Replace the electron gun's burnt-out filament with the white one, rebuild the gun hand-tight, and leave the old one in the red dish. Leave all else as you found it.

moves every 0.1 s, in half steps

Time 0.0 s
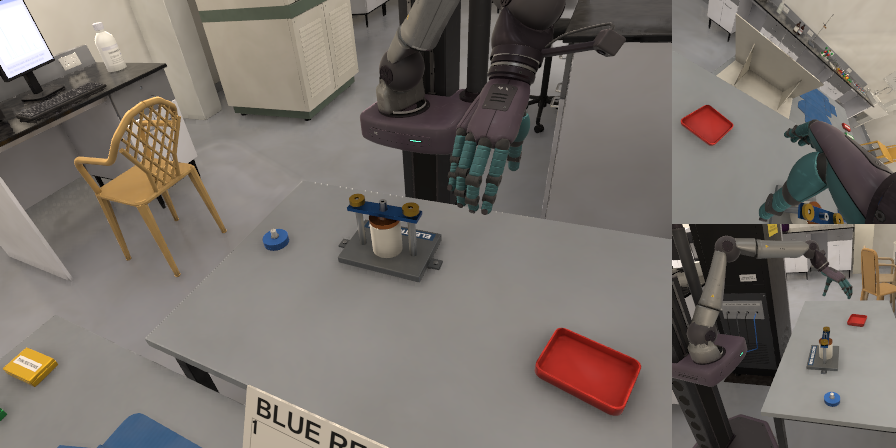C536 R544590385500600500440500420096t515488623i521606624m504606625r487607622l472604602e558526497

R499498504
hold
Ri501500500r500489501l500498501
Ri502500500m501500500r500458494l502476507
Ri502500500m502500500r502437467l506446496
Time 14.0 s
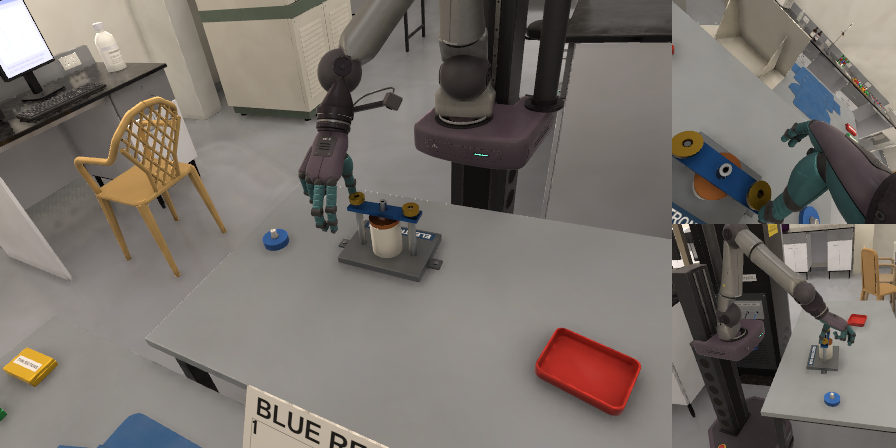C536 R483613413500600500461500408092t512487622i524594625m506594625r490541566l478539560e549513485

R519500467t500513502
R533500483t505511502
R538500504t509507502
R537500520t513504502
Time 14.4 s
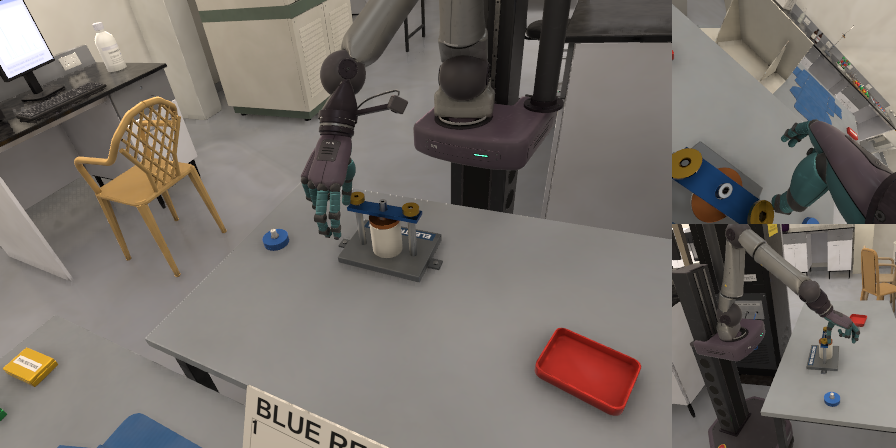C536 R486612408499600500462500408074t503505623i524594625m506594625r490541566l478539560e550513484

R531502533t516498501
R518504541t514490500
R501506545t510484500
R493504547t503479500
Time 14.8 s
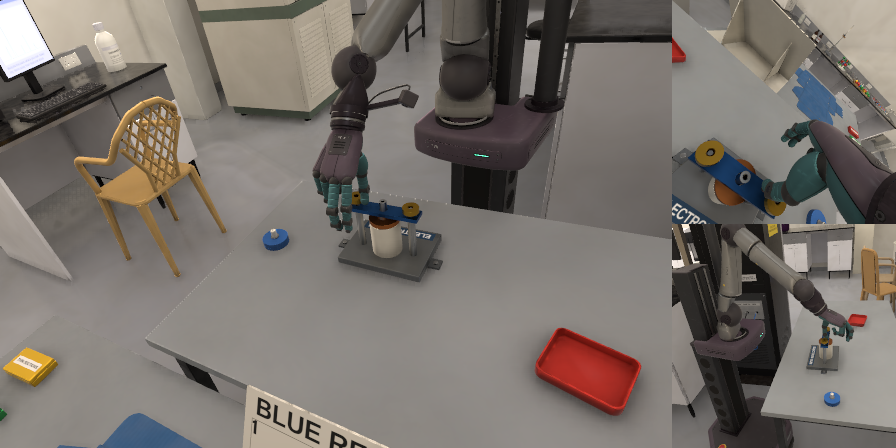C536 R490612412500600500461500408066t524513624i524594625m506594625r490541566l478539560e552511489

R493500547t495485499
R504498543t494493499
R512496538t493500500
R516496531t494504501
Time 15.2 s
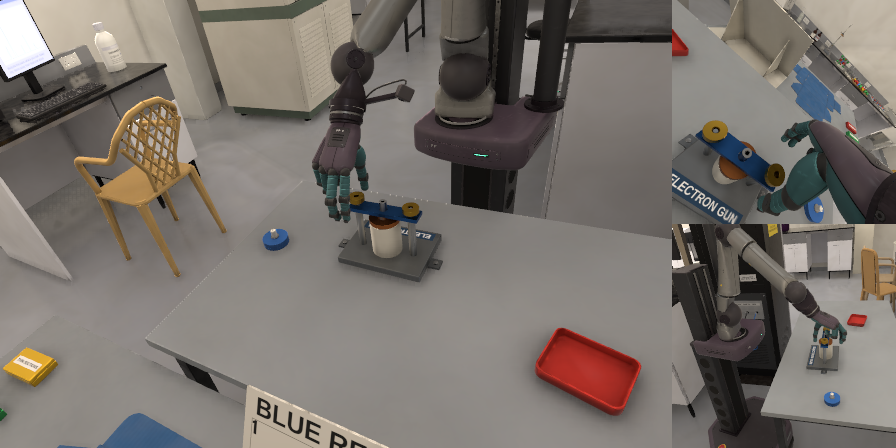C536 R490613420500600500461500408085t519494624i524594625m506594625r490541566l478539560e553510493

R513496524
R510496516t498503500
hold
hold
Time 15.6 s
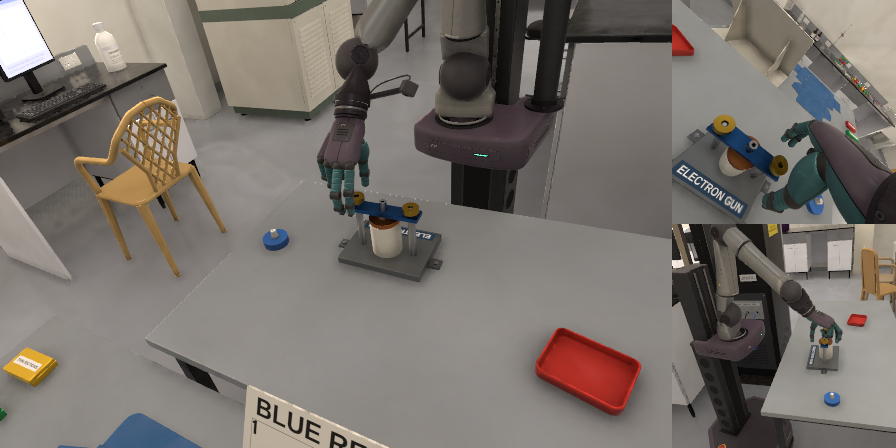C536 R492612423500600500461500408080t515499624i524594625m506594625r490541566l478539560e554510496

hold
hold
R500502502t500513500i500488500m500488500
R500504502
Rt500512500i500489500m500488500
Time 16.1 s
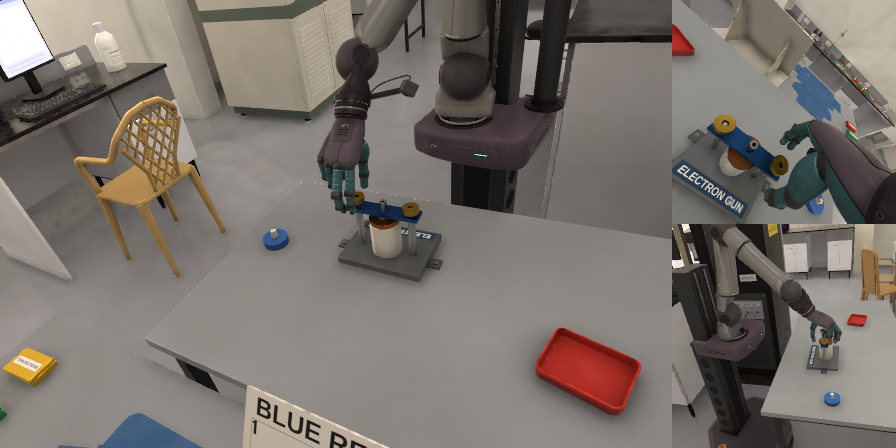C536 R492612423500600500461500408061t515508624i524585625m506585625r490541566l478539560e554510496

Rt500511500i500488500m500488500
Rt500510500i500488500m500488500
Rt500510500i500488500m500488500
Rt500509500i500487500m500487500
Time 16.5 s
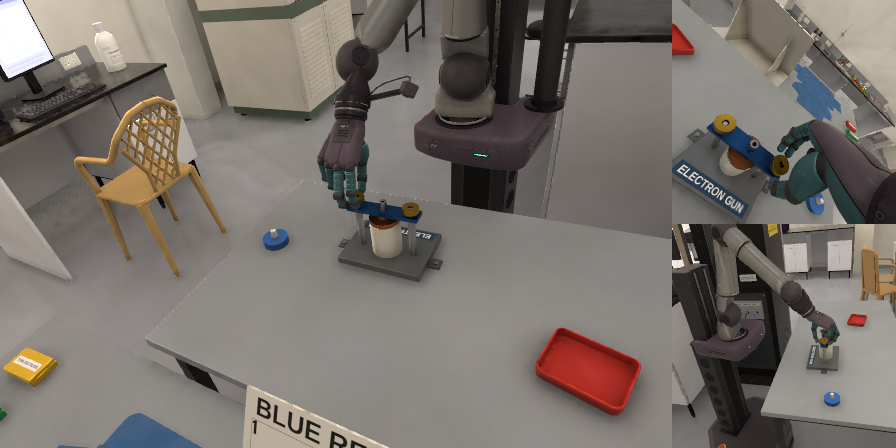C536 R492613423500600500461500408035t515520624i524571626m506571626r490541566l478539560e554510496

Rt500510500i500494500m500494500
Rt500509500i500494500m500495500
Rt500501499i500498499m500498499r500500499l500500499
Rt501506498i499495498m500495497r500500497l501500498
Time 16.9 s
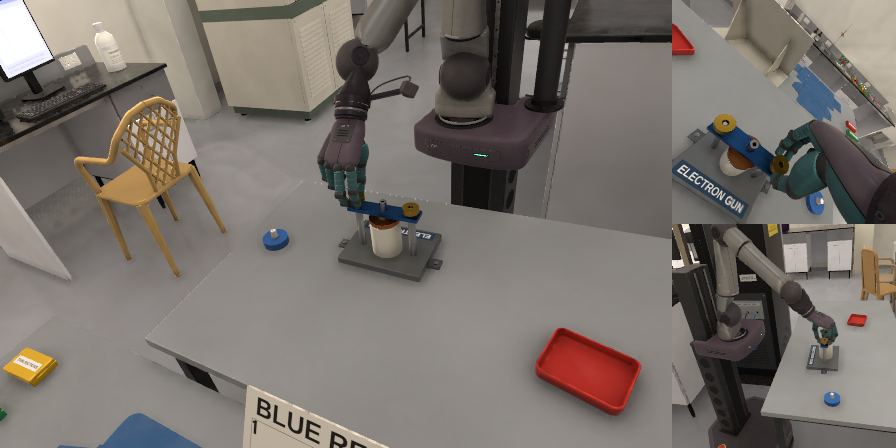C536 R492613423500600500461500408024t515526625i524565626m506565626r490541566l478539560e554510496

R500500502500494500500t501511496i499493497m500493496l501500497
R502498502500474500500t501512497m500494497r500500497
R502498502500448500500t501514496i499492498m500493498r500500497l501500497e479506477
R502496502500430500500t501513497r500500497
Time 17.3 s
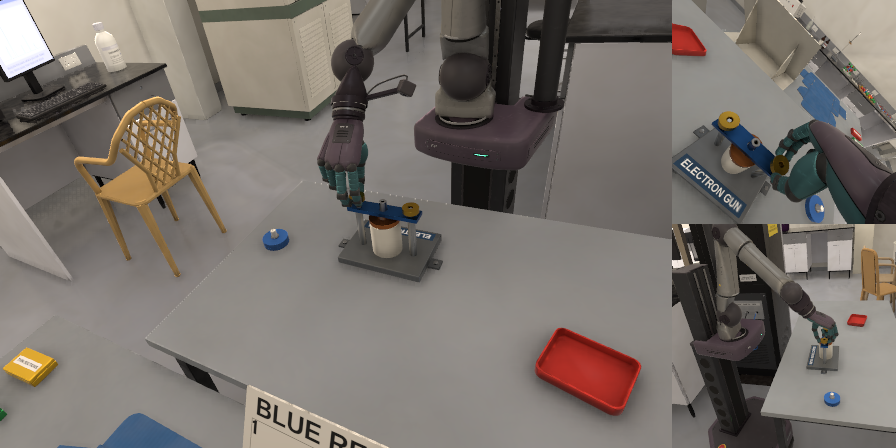C536 R492613423500600500473500404022t515526624i524564625m506563625r490540562l479539556e552510495

R502498502500422498500r500500497l501501498
R502496502498422498500r500500497l500500498
R501496504498424498500
R501494504498446500500r499501497l500500498
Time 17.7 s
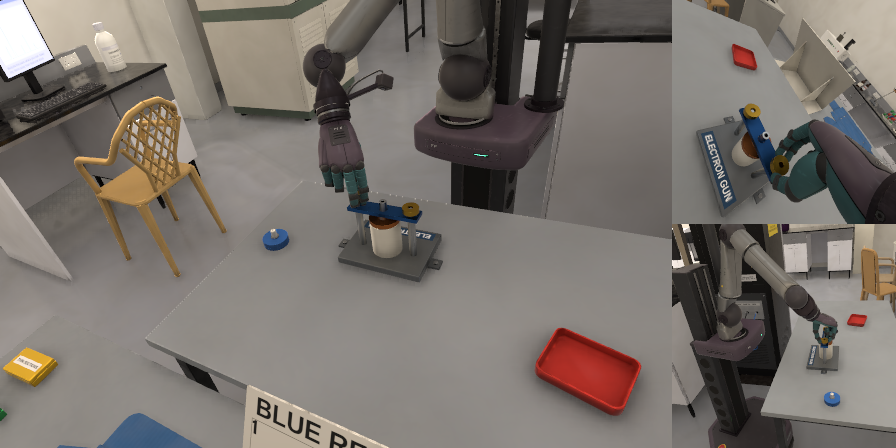C536 R492612423500600500517500401022t515526624i524563625m506563625r491540559l479539554e545512488

hold
R500494502
Rr500501499l500501499
hold
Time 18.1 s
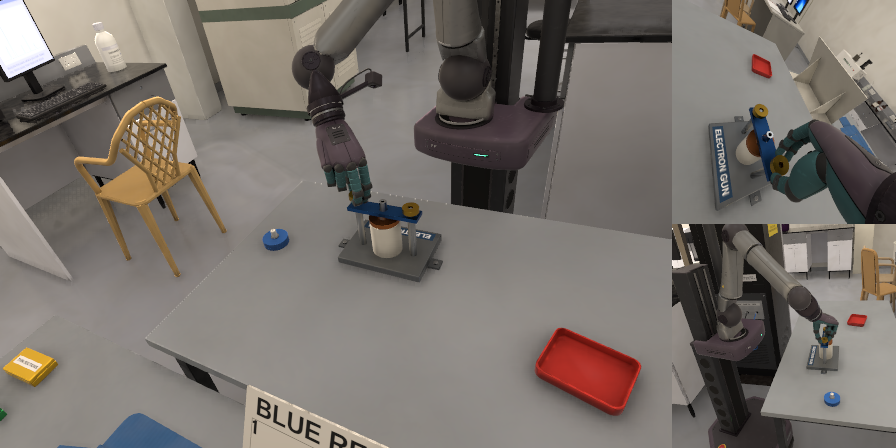C536 R492612423500600500530500405022t515526624i524563625m506563625r490541557l479540552e543513487

hold
R499488504500504500500r500501499l500501499
R497476508500510500500
R485466522500518500500
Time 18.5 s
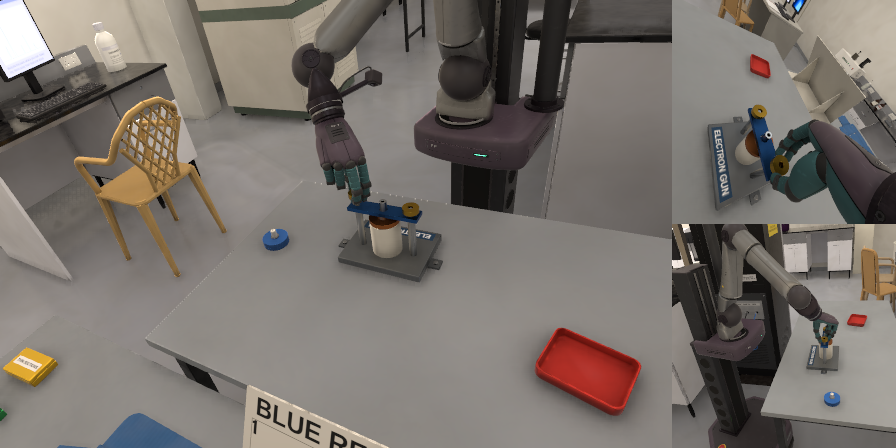C536 R492610423500600500528500404022t515526624i524563625m506563625r490542556l478541551e544513488

R467468542500524500500
R448482563500526500500
R438504576500528500500
R441540570500528500500
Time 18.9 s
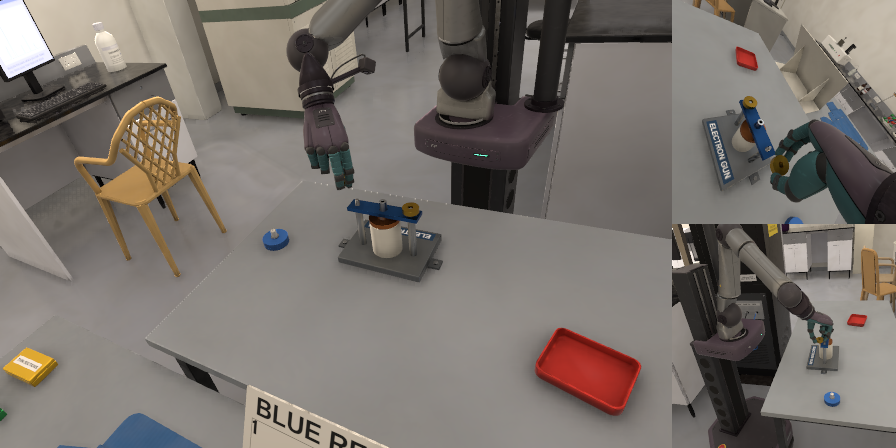C536 R485607431500600500514500401022t515526624i524563625m506563625r490542556l478541551e545512492

R453572558500528500500
R467596542502528500500
R477608529502528500500
R487612518500528502500e454524459
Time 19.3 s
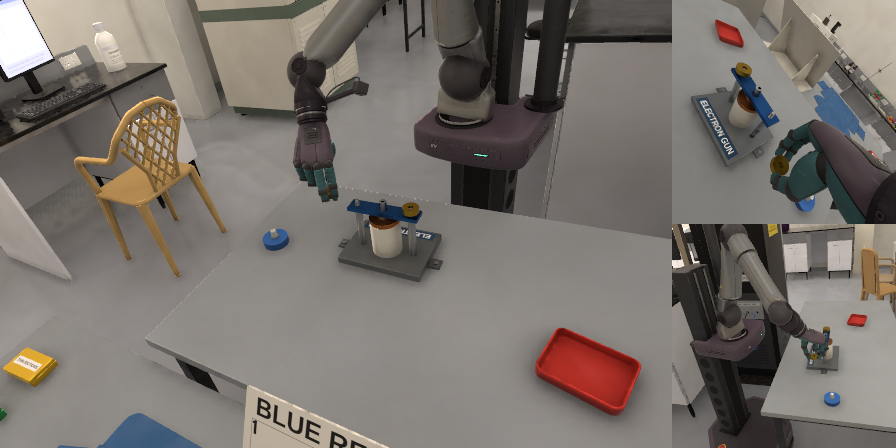C536 R478621439501600500497500400022t515526624i524563625m506563625r490542556l478541551e539514488

R492610513500528502500
R499594508500526502500
R501576504500524500500
R501550504500518500500
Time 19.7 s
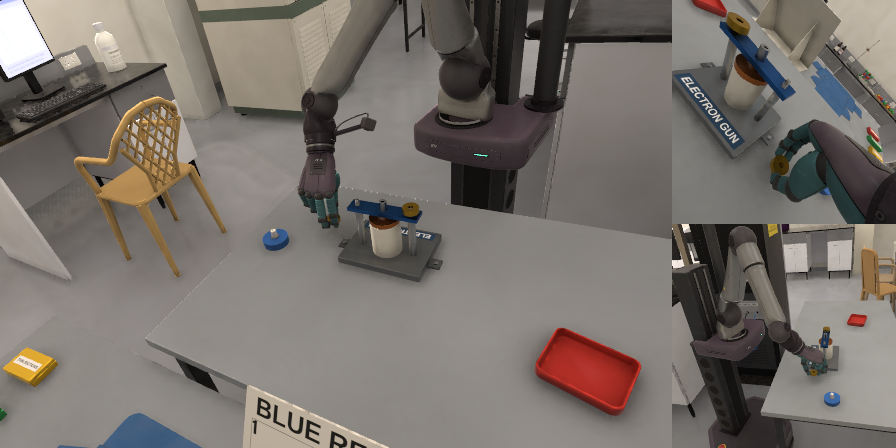C536 R477638441500600500482500402022t515526624i524563625m506563625r490542556l478541551e532518482

R500528502
R500512502
hold
hold
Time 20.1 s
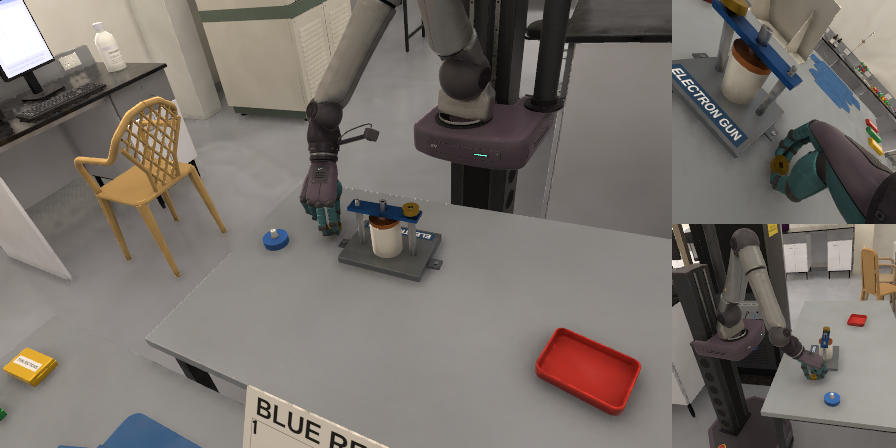C536 R477642441500600500477500403022t515526624i524563625m506563625r490542556l478541551e529519481

hold
R502498502t500507499i499496499m500497499
R502496502t500501500i500499500m500499500
Rt500498500i500502500m500502500
R500494500t500496500i500504500m500504500
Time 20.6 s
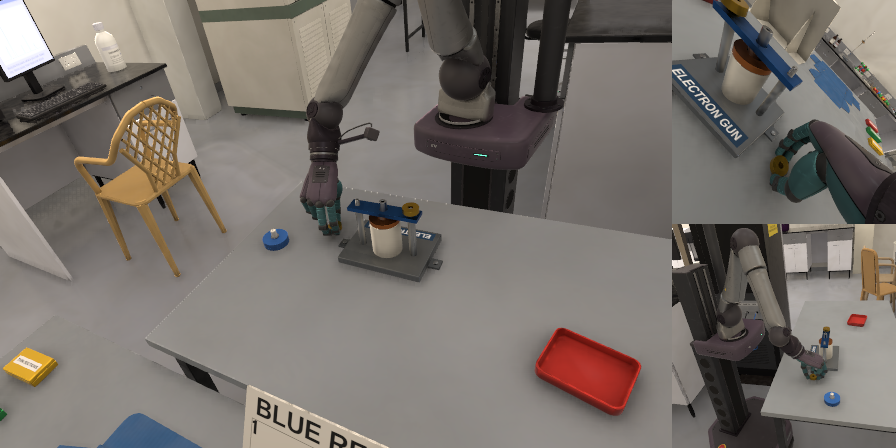C536 R477642441500600500477500403026t515523624i524565625m506564625r490542556l478541551e530519481

R500484500t500490500i500513500m500514500r500499502l500499501
R502468500500502500500t500479500i500524500m500524500r500497503l501498505
R504442501500504502500t500478500i500525500m500526500r500498506l500499504
R507418497500506500500t500485500l500499503
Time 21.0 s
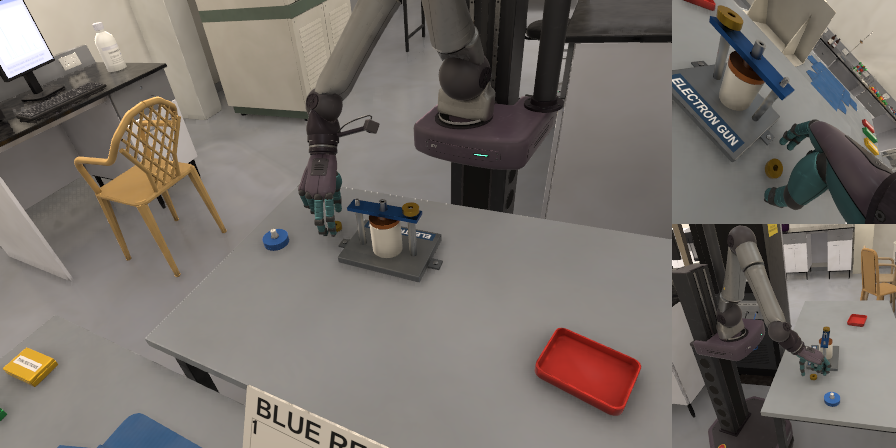C536 R477636441500600500476500403073t515502625i524590626m506590626r490540561l478540555e533517483

R514394488500508500500r500500503l500500502
R525382480500508500500r500500502
R540380466500508500500r500500502l501500502
R553386456500506500500r500500502
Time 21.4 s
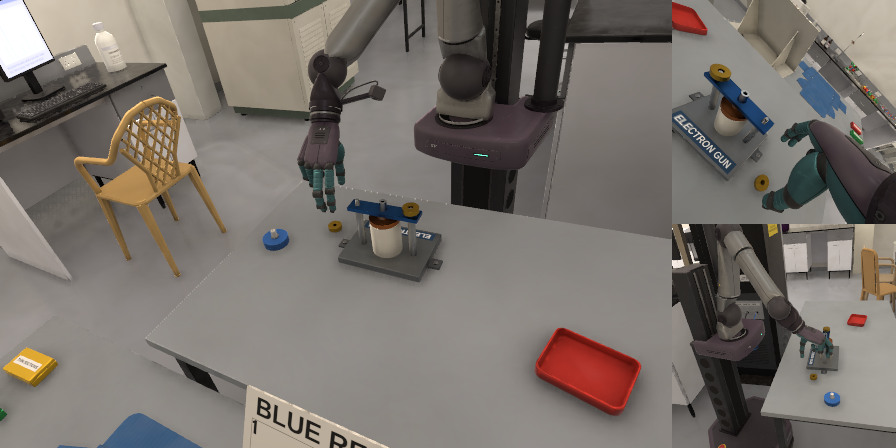C536 R480619437500600500472500404080t515499625i524594625m506595625r490540563l478539557e547511492

R568400440500506500500r500500502l500500502
R580416429500508500500r500500502l500500502
R587428422500508500500
R589436419500508500500
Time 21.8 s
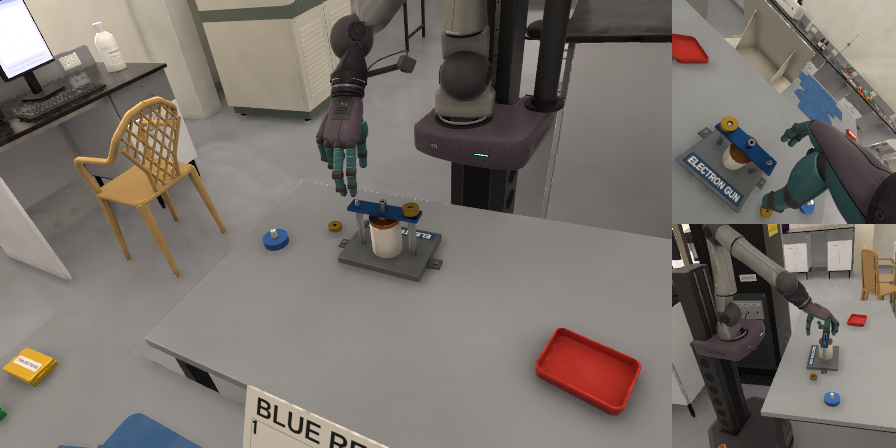C536 R493604426500600501468500405080t515499625i524594625m506595625r490540566l478539559e557509503

R592446415500508500500
R594462415498508500500
R584506424498508500500
R570550440
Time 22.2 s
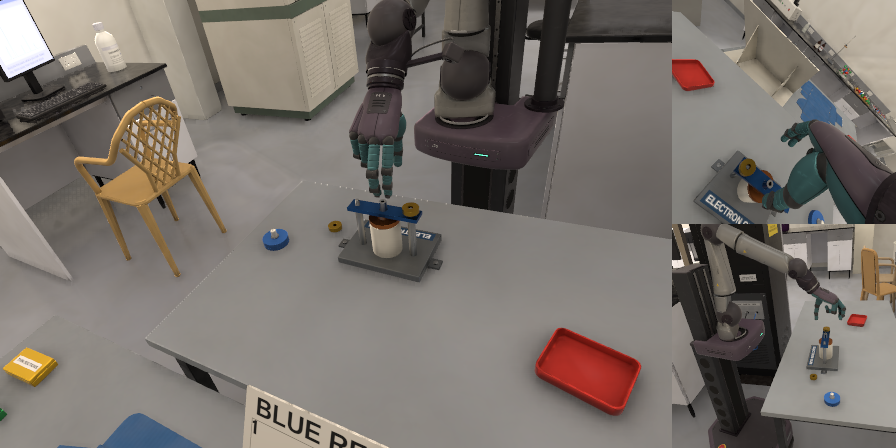C536 R508597412499600500464500407080t515499625i524594625m506595625r490540566l478539559e559508505

R546582463500506500500
R523588481500506500500
R509570495
R502548502
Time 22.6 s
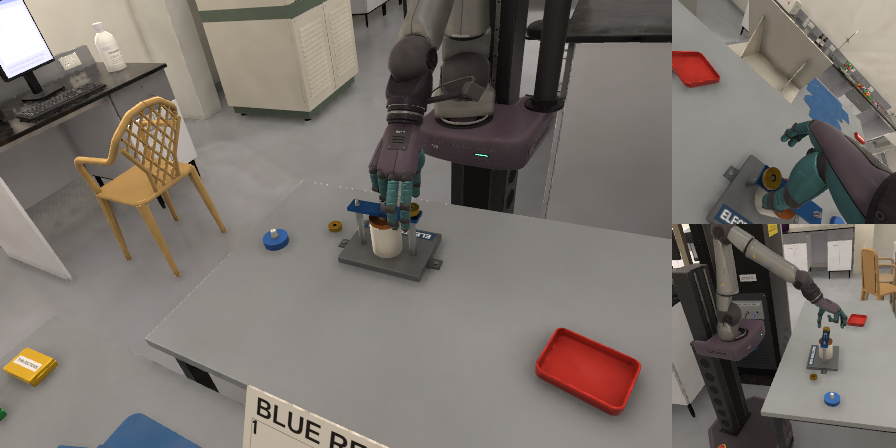C536 R514611406499600501461500408080t515499625i524594625m506595625r490540566l478539559e558509496

R499524504
hold
hold
hold
R477500494
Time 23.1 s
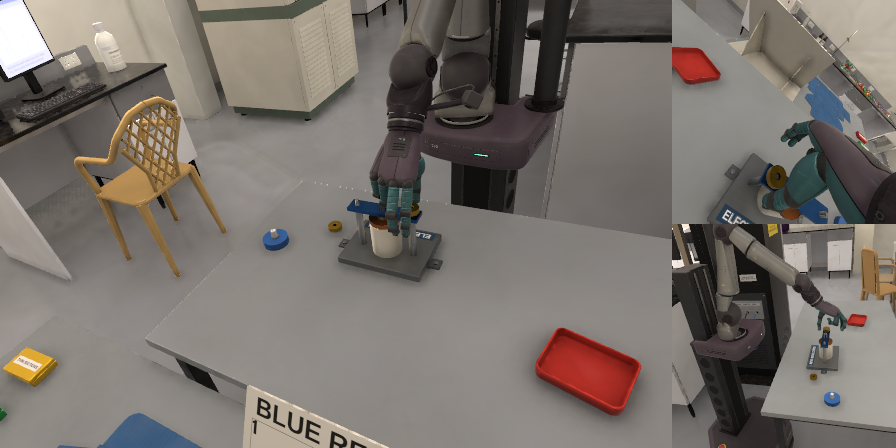C536 R514614406499600500461500408080t515499625i524594625m506595625r490540566l478539559e557510494

R458502485498500498500
R452502470
R464500460e485514455
R485498453t500502500
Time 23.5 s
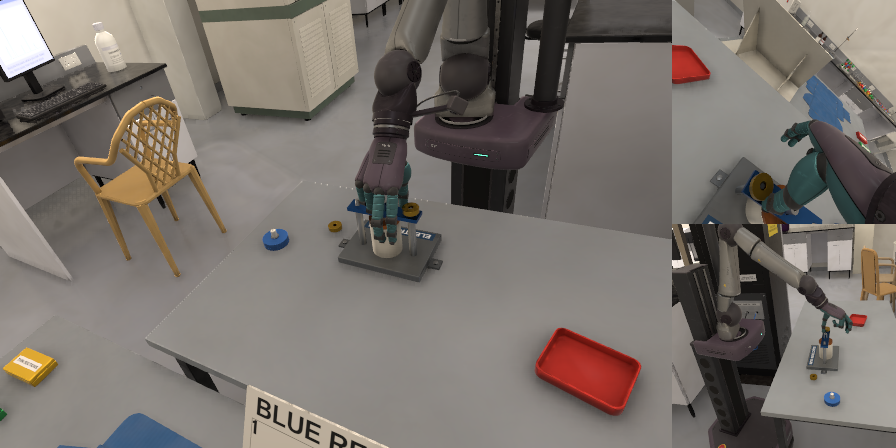C536 R508614403500600500461500408083t514496624i524594625m506595625r490540566l478539559e554511489

R501496454
R520498465t504506501
R530498478t506504501
R537498498t508503501
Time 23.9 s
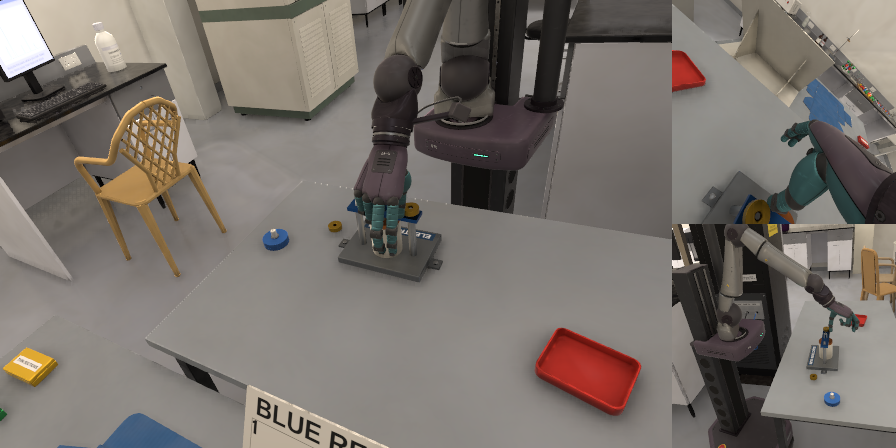C536 R508614396500600500462500408078t508502624i524594625m506595625r490540566l478539559e554513484

R538500514t510500501
R532500531t510496500
R520502541t507493499
R505500545t503488499
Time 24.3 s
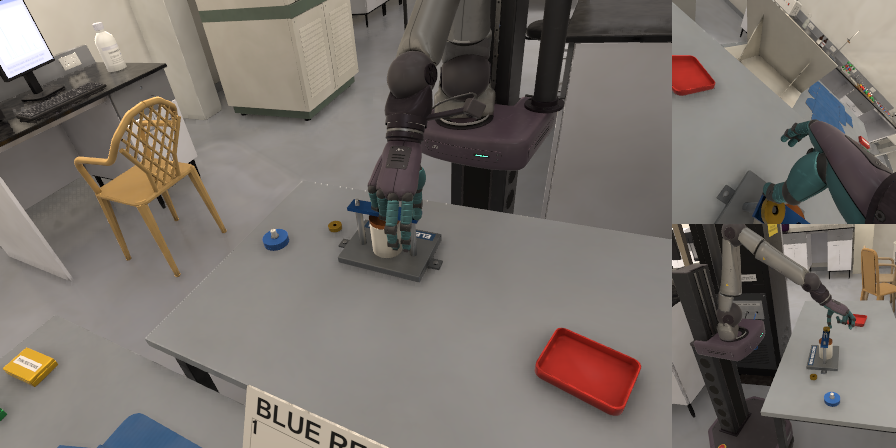C536 R513614397500600500462500408069t520510625i524594625m506595625r490540566l478539559e557511488

R490500541t498486498
R476500527t493487498
R466498511t491491499
R465498493t489496500
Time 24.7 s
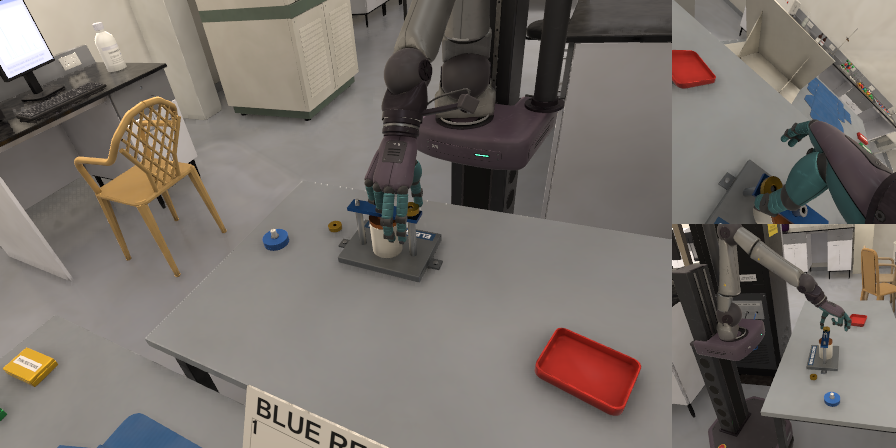C536 R511614403501600500461500408087t524492623i524594625m506595625r490540566l478539559e556511490

R471498477t489502500
R481498465t489507501
R494498461t493512501
R511498465t500512502
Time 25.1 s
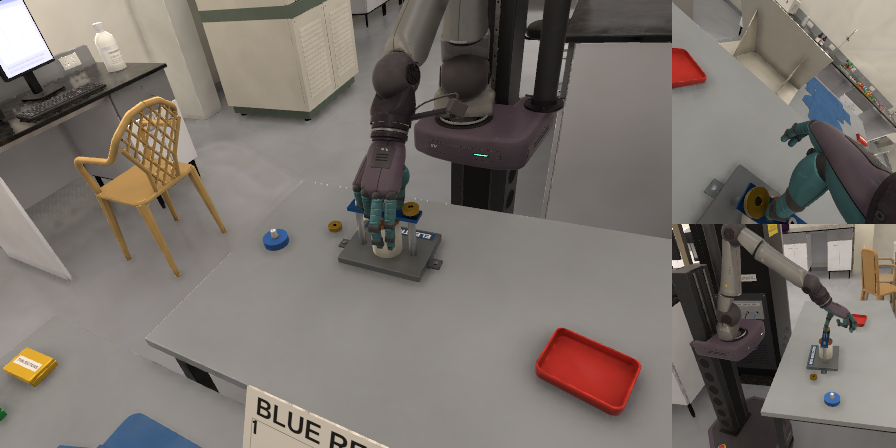C536 R507614398500600500461500408087t507492622i524594625m506595625r490540566l478539559e554512486

R526498478t505510502
R533498497t507506501
R536498514t509502501
R530498529t511499501
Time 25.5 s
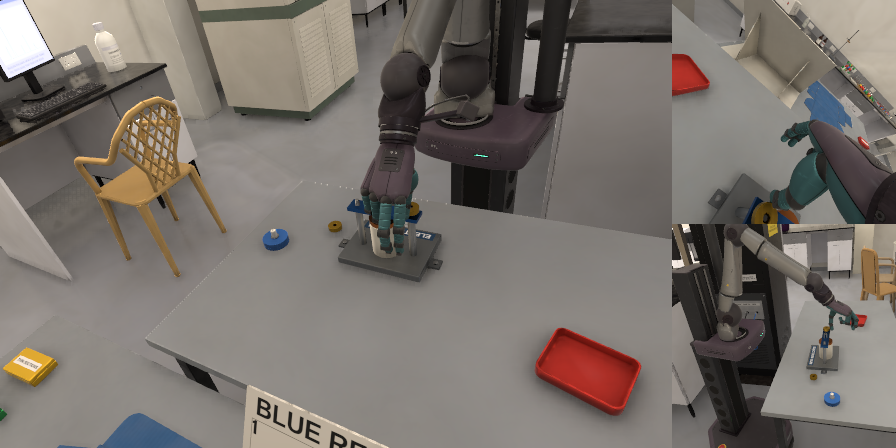C536 R511613395500600500462500408071t509508624i524594625m506595625r490540566l478539559e556512485

R520500540t510494501
R505502545t508488500
R493504543t503482499
R477504531t496479498
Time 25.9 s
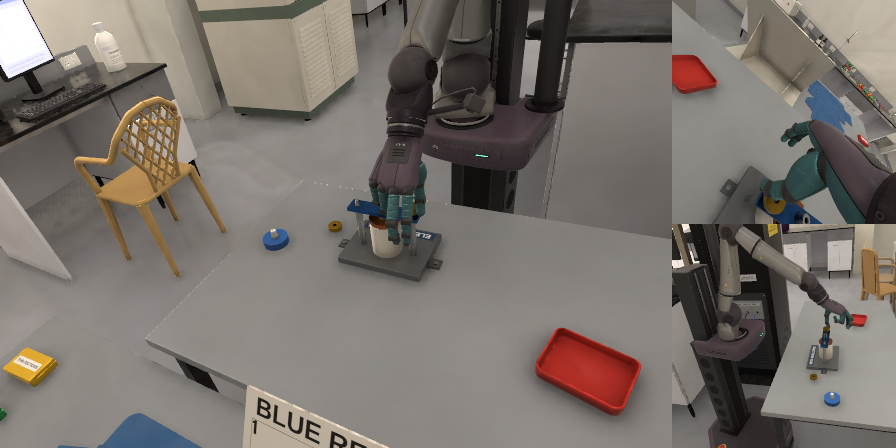C536 R513613400500600499461500408066t525513625i524594625m506595625r490540566l478539559e557511490

R467502515t491481498
R462498494t490488498
R469498479t489497500
R479496479t487504500
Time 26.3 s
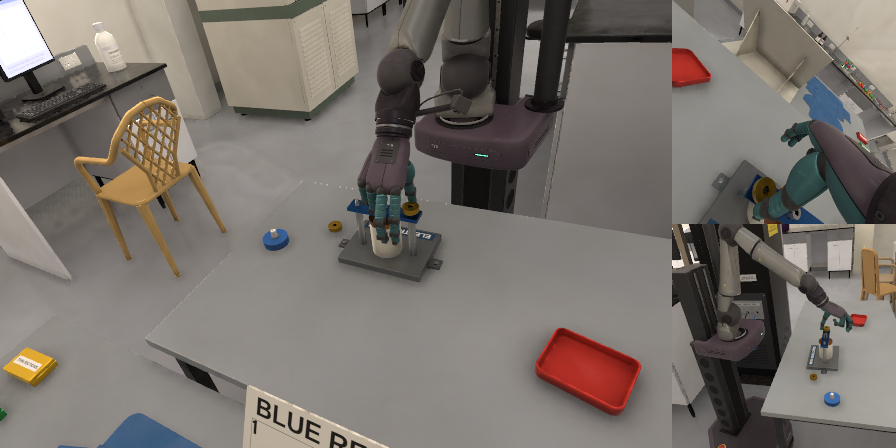C536 R508614402501600500461500408095t521484621i524594625m506595625r490540566l478539559e555511489

Rt489511502
Rt495514502
Rt501512502
Rt503509501
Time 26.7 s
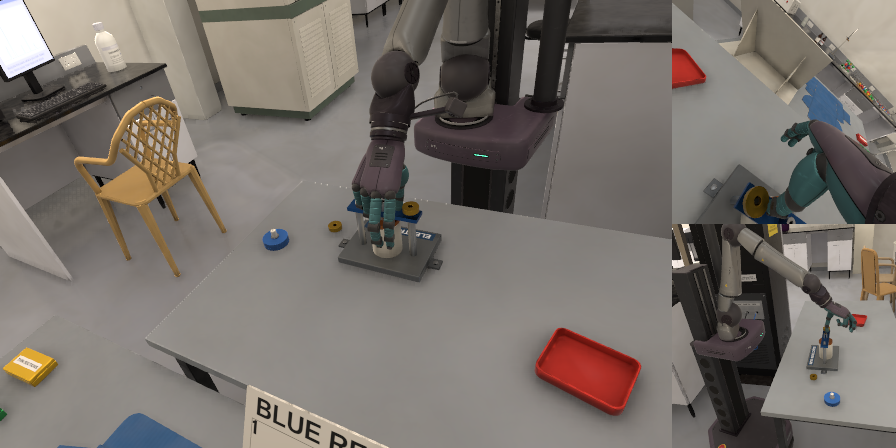C536 R507614399500600500461500408083t508496623i524594625m506595625r490540566l478539559e554512487

Rt505507501
R503500494t506505501
R505500483t507502501
R512498475t507500501
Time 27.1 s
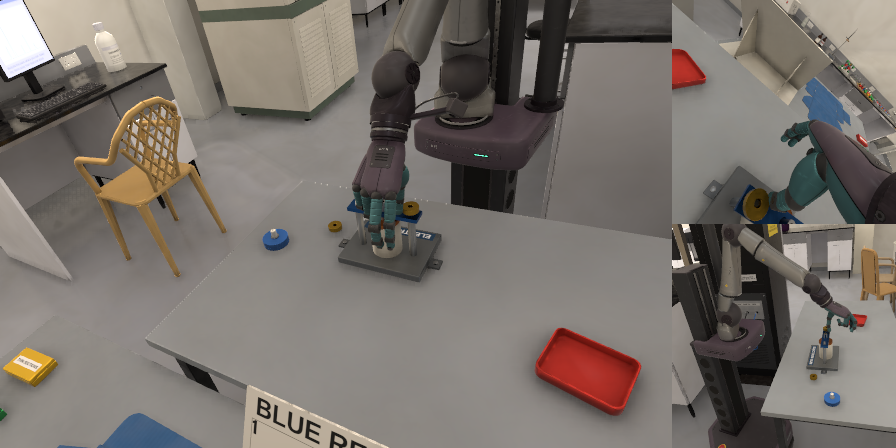C536 R507614398500600500461500408076t510503624i524594625m506595625r490540566l478539559e554512486

R519498479t507499501
R530498490t508497501
R533500507t508496500
R529498523t505495500
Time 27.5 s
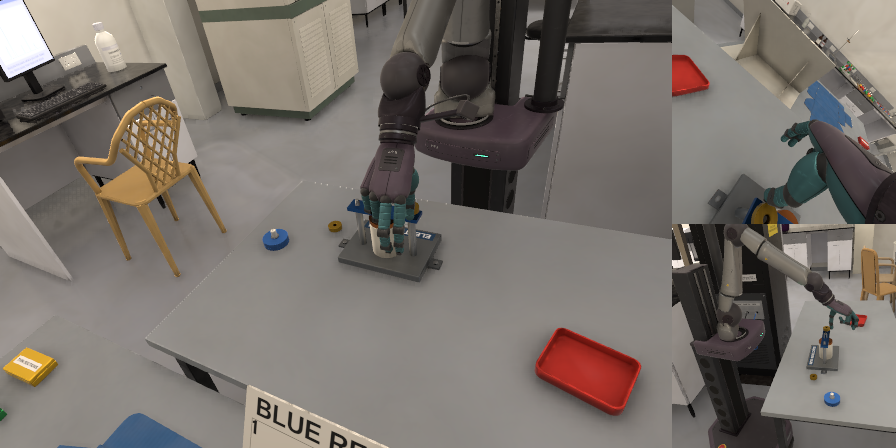C536 R511613395500600500462500408074t517505625i524594625m506595625r490540566l478539559e556512485

R521500536t503493499
R510500542t501489499
R495502544t497488498
R481500533t493488498
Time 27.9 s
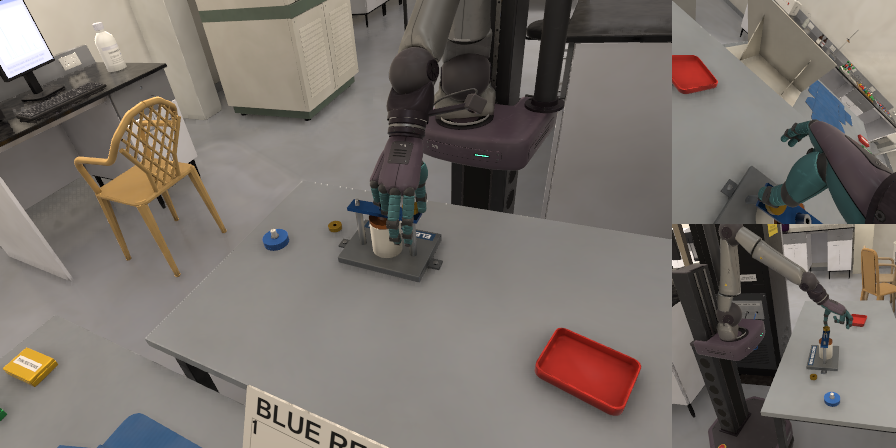C536 R514613400501600500461500408078t524501625i524594625m506595625r490540566l478539559e557511490

R469498520t491492499
R464498501t490497499
R466498483t491502500
R474498470t492506501
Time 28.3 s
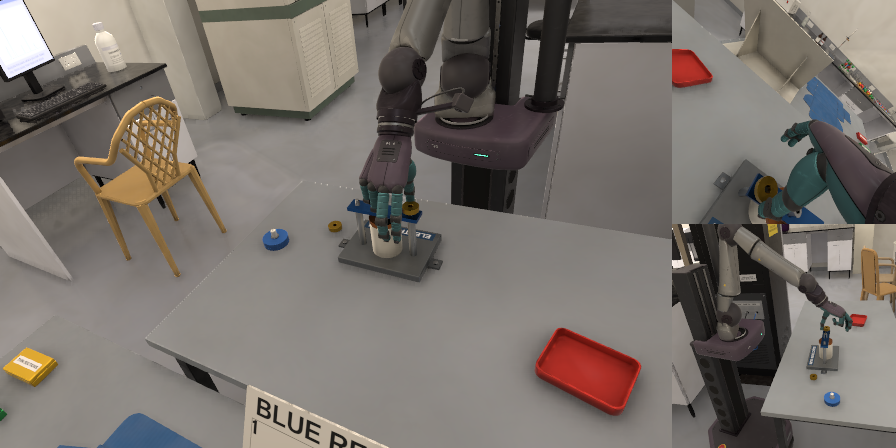C536 R510613402501600500461500408090t517489623i524594625m506595625r490540566l478539559e555511490

R486496461t496509501
R501498464t502510502
R518498472t506510502
R528498488t508508502
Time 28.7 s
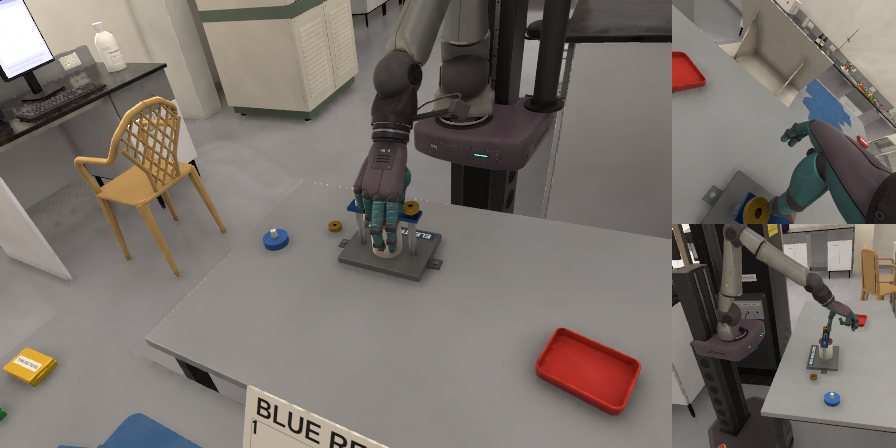C536 R507613397500600500462500408083t506497623i524594625m506595625r490540566l478539559e554512485

R534498503t511505501
R531498521t512500501
R525500534t510495500
R512502542t507491500
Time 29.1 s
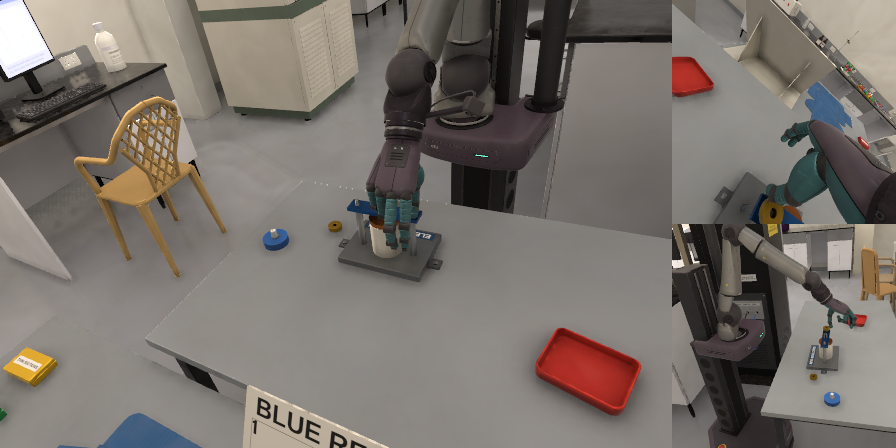C536 R512613396500600500462500408069t515511625i524594625m506595625r490540566l478539559e557511488

R497502544t503486499
R480500535t497485499
R468498521t493488499
R464498501t491492499
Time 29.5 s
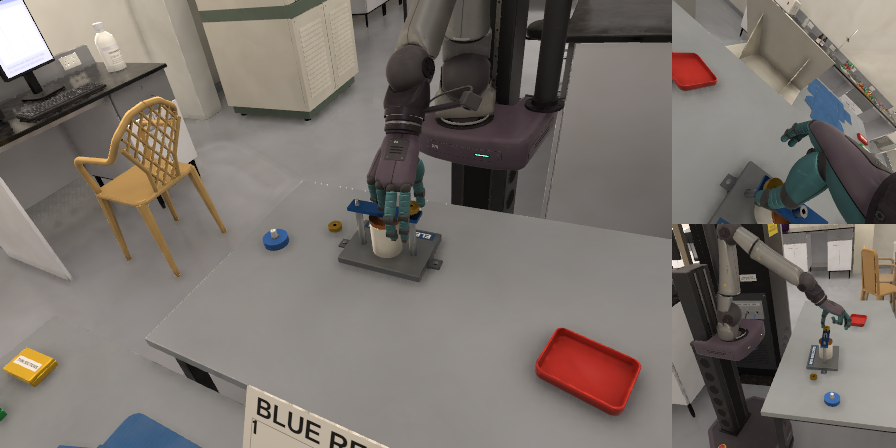C536 R512613402501600500461500408084t525495624i524594625m506595625r490540566l478539559e557511491

R464498484t489498500
R472498469t488504500
R484496461t488510501
R498496459t493515502e505508468
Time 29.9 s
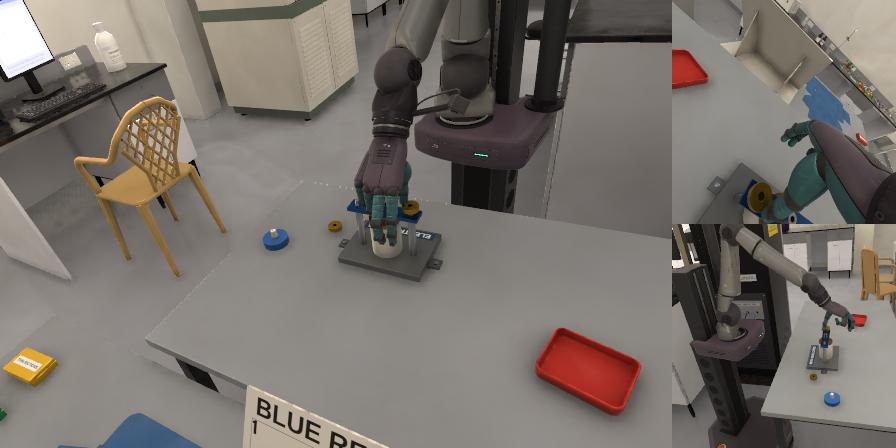C536 R508613400501600500461500408093t511486622i524594625m506595625r490540566l478539559e554512487

R517500468t502513502
R528500486t506510502
R534498505t509506501
R531500521t512503501
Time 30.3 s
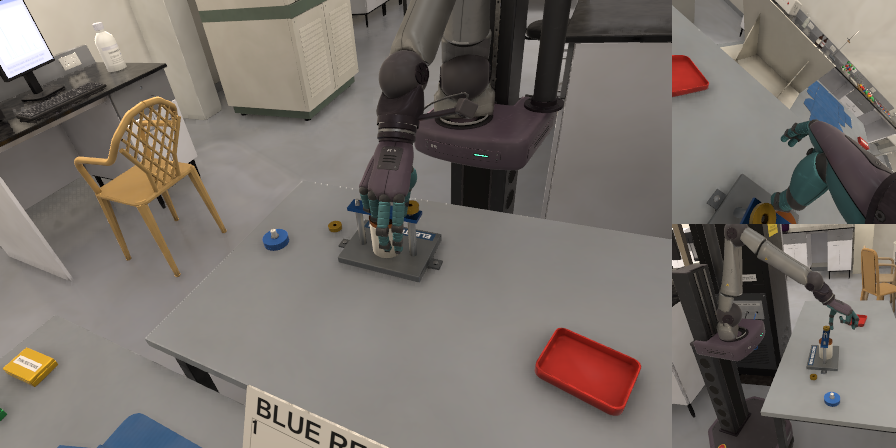C536 R509613395500600500462500408075t505504623i524594625m506595625r490540566l478539559e556512485

R525502536t512497501
R512504542t510492501
R497502544t506486500
R491502545t500482499
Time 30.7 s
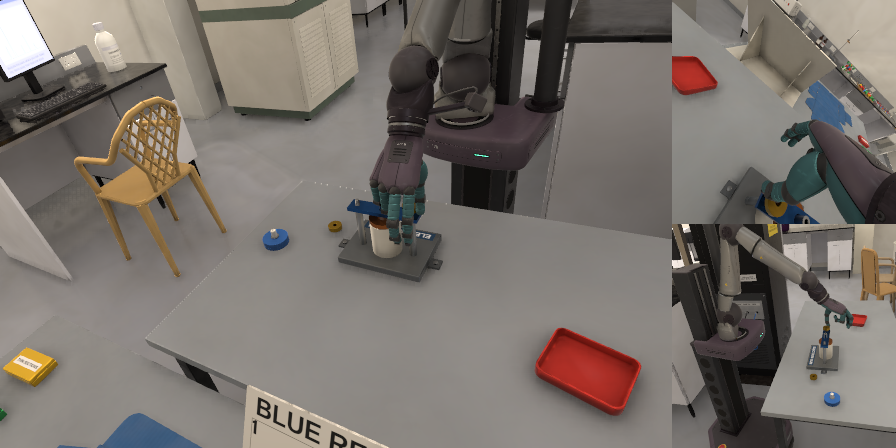C536 R514613400500600500461500408071t524508625i524594625m506595625r490540566l478539559e558511490

R491500547t494486499
R500498542t492493499
R510496538t494499500
R514496530t496504500
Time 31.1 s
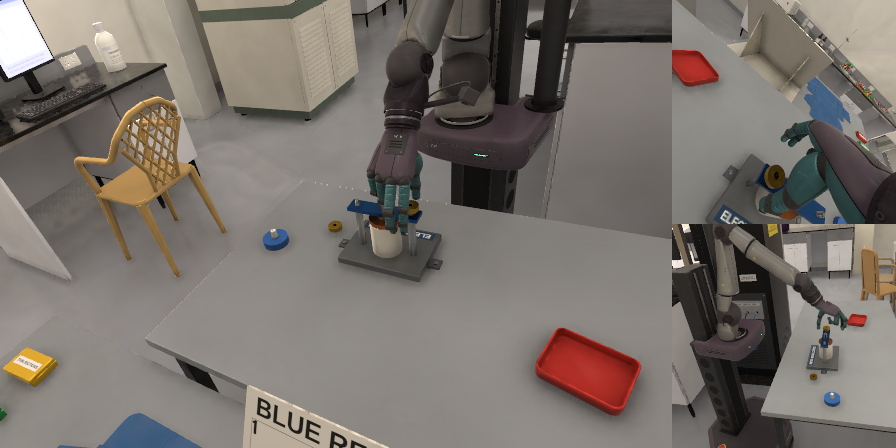C536 R513613406500600500461500408085t518494624i524594625m506595625r490540566l478539559e558510495

R513494524
R509496518t499504501
hold
Rt500501500
